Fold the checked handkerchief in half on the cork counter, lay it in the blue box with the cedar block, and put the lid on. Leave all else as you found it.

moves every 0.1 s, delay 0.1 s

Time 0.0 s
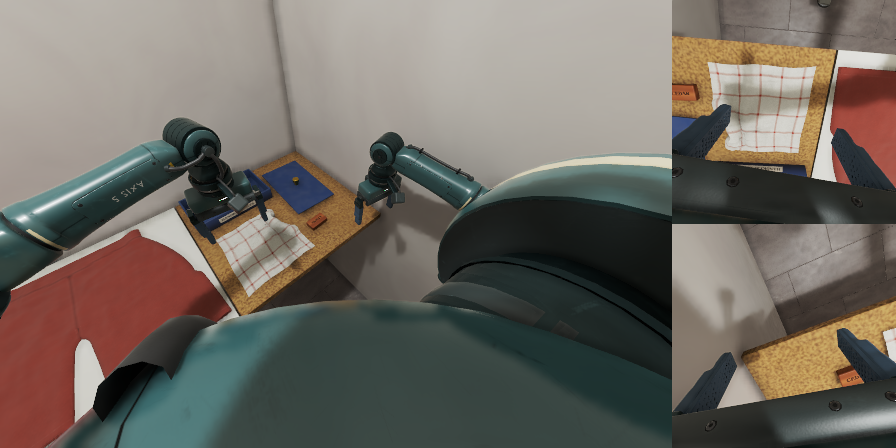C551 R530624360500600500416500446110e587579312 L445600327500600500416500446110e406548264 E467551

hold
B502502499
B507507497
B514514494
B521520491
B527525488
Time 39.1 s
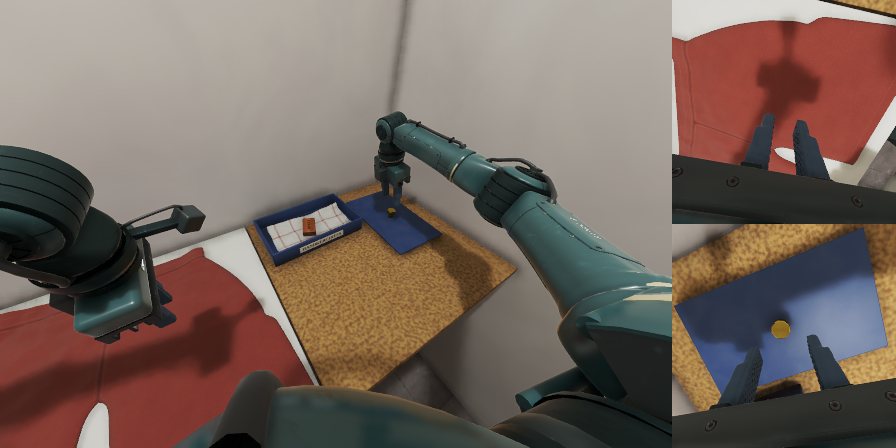C540 R544595392516598507537500407050e572548322 L440573289488598519553522418022e378517249 E483540

R505525503
R505526502
R504521501
R502517501
R501511501500501500500
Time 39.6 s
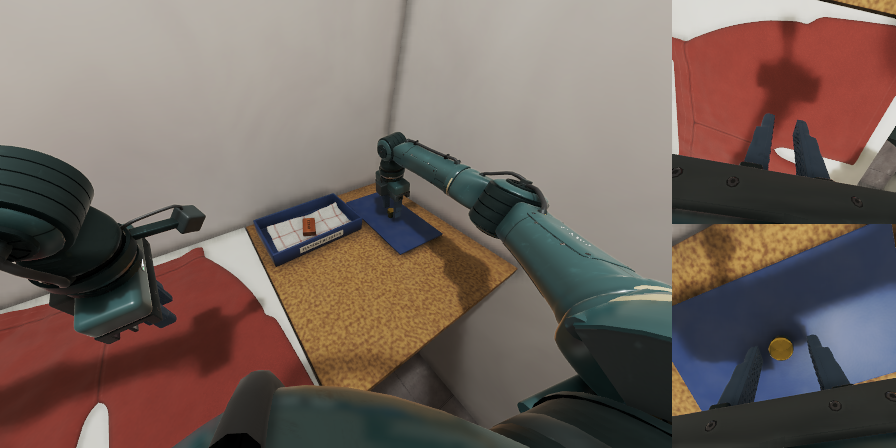C540 R546607393516598507537500407050e571553322 L440573289488598519553522418022e378517249 E483540

R501507501
R501503500
hold
R500500500
R499500500500500500462
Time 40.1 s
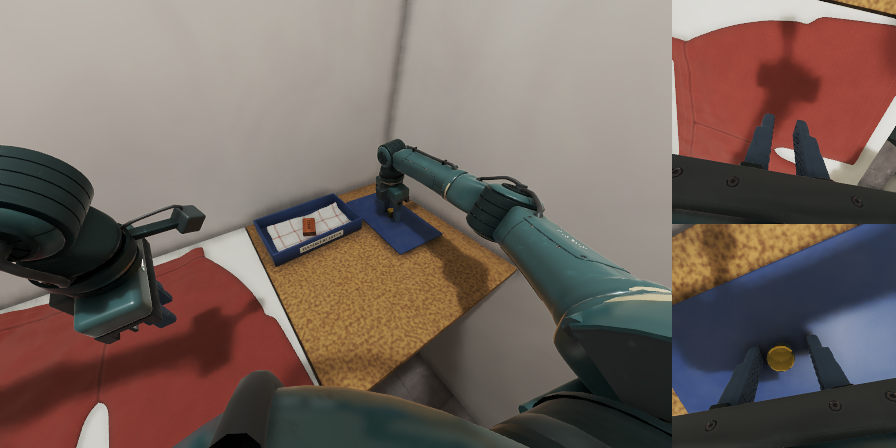C540 R547610393516598507537500407050e571554322 L440573289488598519553522418022e378517249 E483540

hold
hold
hold
hold
hold
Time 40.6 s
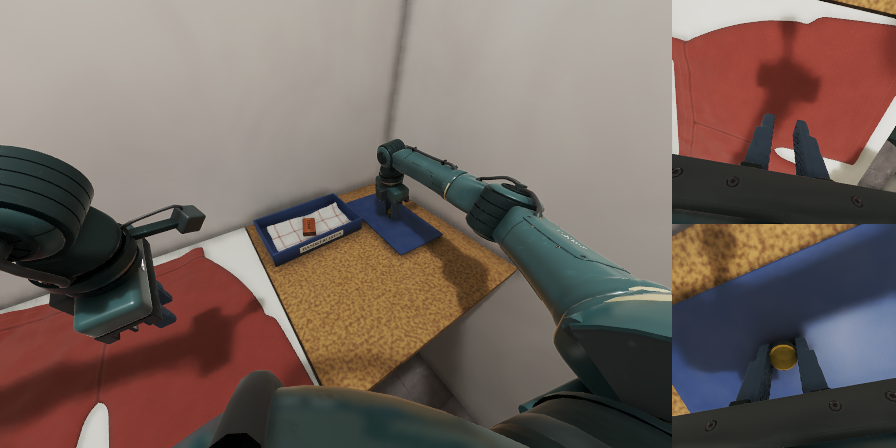C540 R547610393516598507537500407025e571554322 L440573289488598519553522418022e378517249 E483540

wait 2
R501495500
R500489500
R499479501
R498472500500499500500
R494467499500498500500
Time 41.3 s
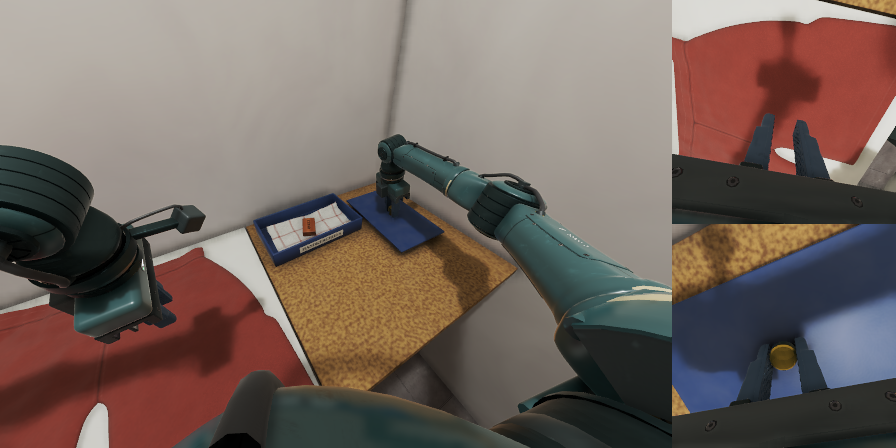C540 R547606393516598506537500407025e571552322 L440573289488598519553522418022e378517249 E483540

R487468497500496500500
R478475496500490500500
R472484494500485500500e494492502
R467491492500479500500e495495501
R466496491500475501500
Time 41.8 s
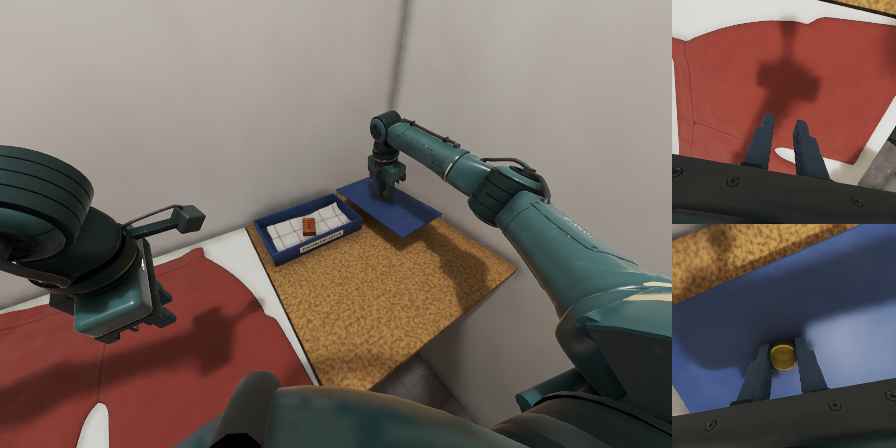C540 R538592391515598509550500413025e569547323 L440573289488598519553522418022e378517249 E483540

R466498490500472501500
R467499489500471500500
R467499489500471500500
R467499489500471501500
R466499491500470501500
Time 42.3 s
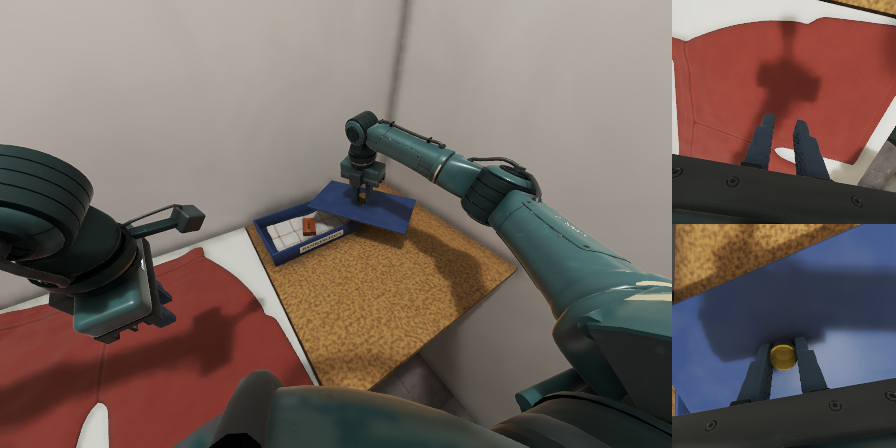C540 R520591386509598515587500450025e566547324 L440573289488598519553522418022e378517249 E483540

R464499494500470500500
R463499497500471500500
R461499497500471501500
R462499497500472501500
R462499496501474500500
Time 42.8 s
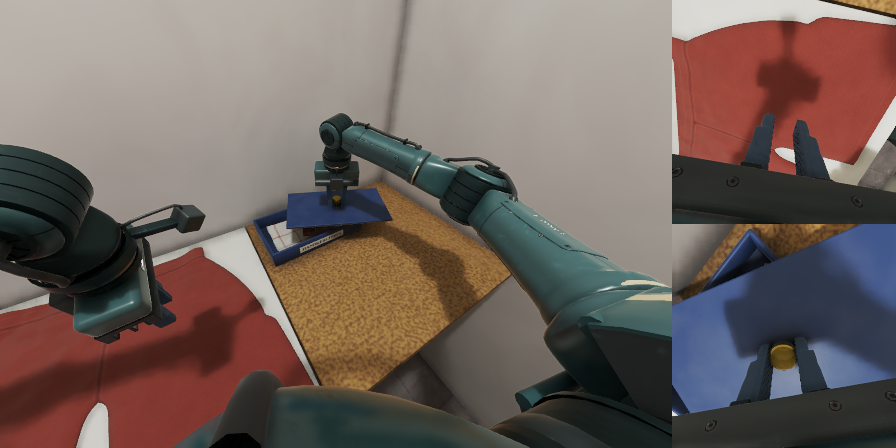C540 R500591383499599517600500505025e557547324 L440573289488598519553522418022e378517249 E483540

R466499495501479500500
R470498495500484500500
R478498496500490500500e481494499
R485499496500495500500e489494499
R493499498500498501500
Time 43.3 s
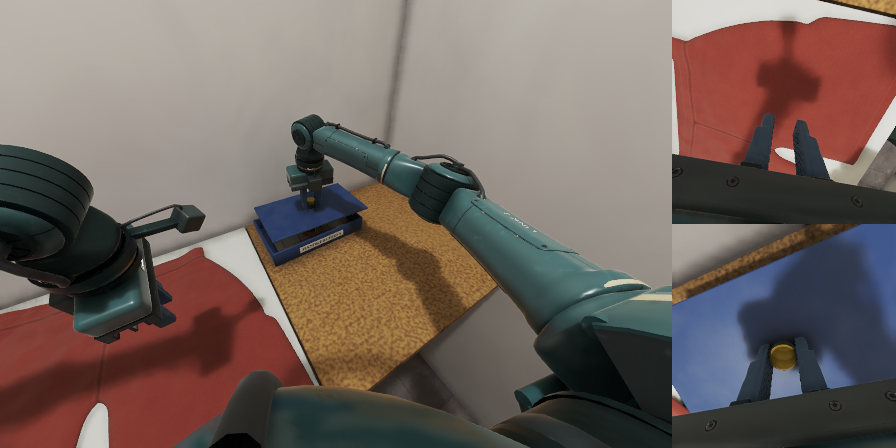C540 R482591380493599516591500541025e543545324 L440573289488598519553522418022e378517249 E483540

hold
hold
hold
R500500500
R500502500501500499500
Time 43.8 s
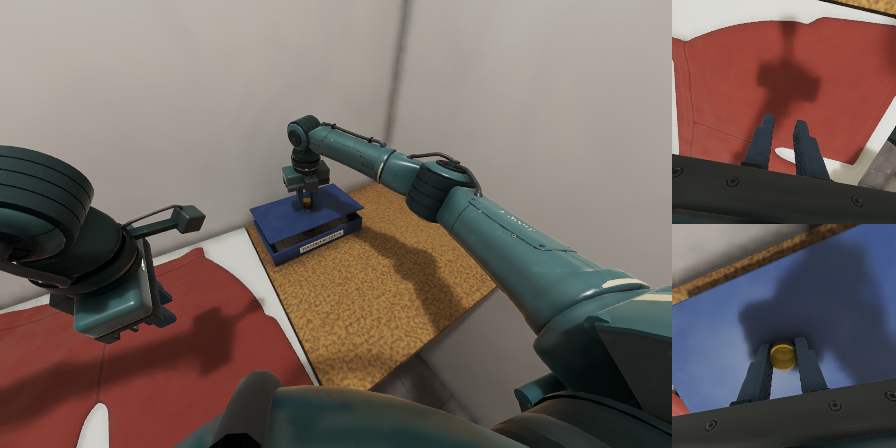C540 R480591380492599515591500542025e543545324 L440573289488598519553522418022e378517249 E483540

R500504500
R500506500
R500507500
R500508500
R500508500
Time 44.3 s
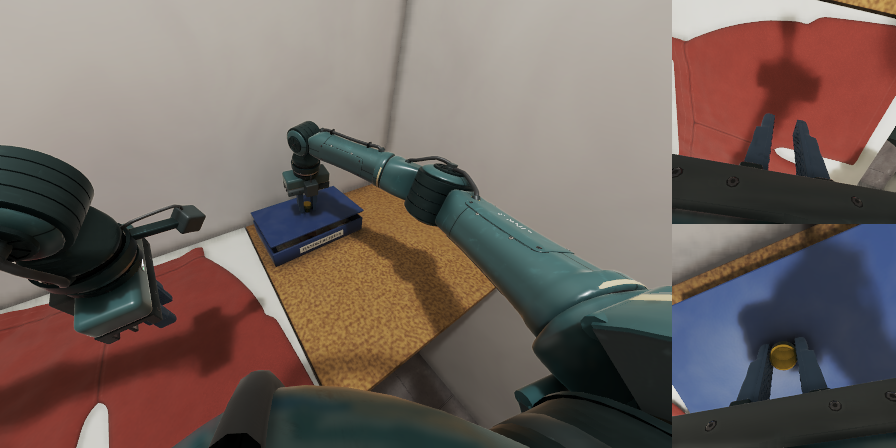C540 R480595380493598516591499542025e542546324 L440573289488598519553522418022e378517249 E483540

R500508500
R500507500
R500507500
R500506500
R500505500
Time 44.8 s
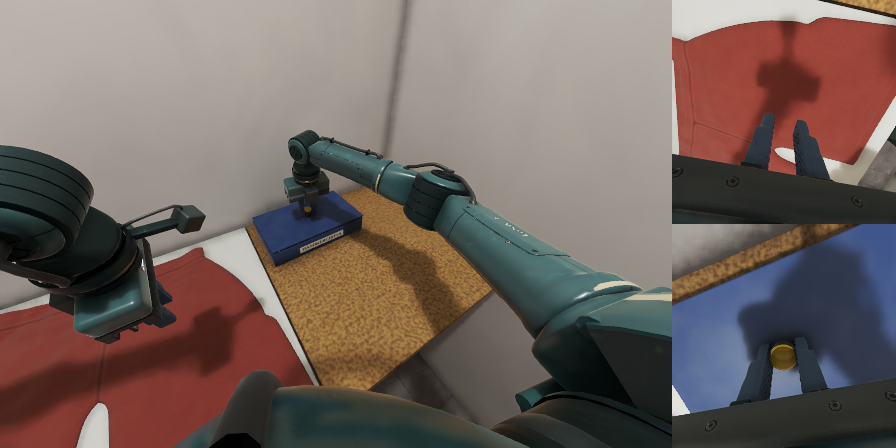C540 R480599380493598516591499542025e542549323 L440573289488598519553522418022e378517249 E483540

R500504500
R500504499500500500500
hold
R500505499
hold
hold
R500499500
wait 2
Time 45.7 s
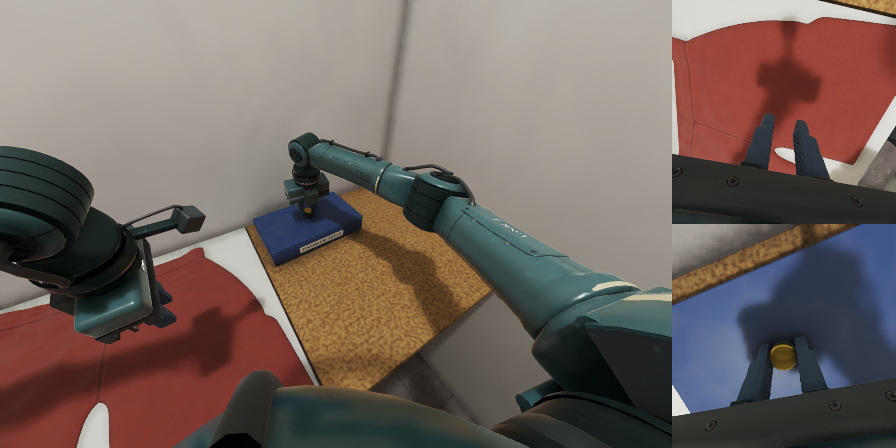C540 R480600381494598517591499542025e542549323 L440573289488598519553522418022e378517249 E483540

hold
R500500500500500500525
hold
hold
hold
hold
